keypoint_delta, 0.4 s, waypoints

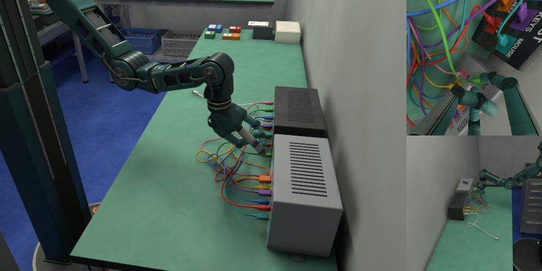R 138 526 721, 69 72 -12, 71 -70 -12, 31, tips 0 30 107, 18 10 153, -18 11 153. Base. Camera 1488, -1 56 83, 100 1 0

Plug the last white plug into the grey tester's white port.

R433502576526482540519466574t500500499i501500500m500500500 B500500500
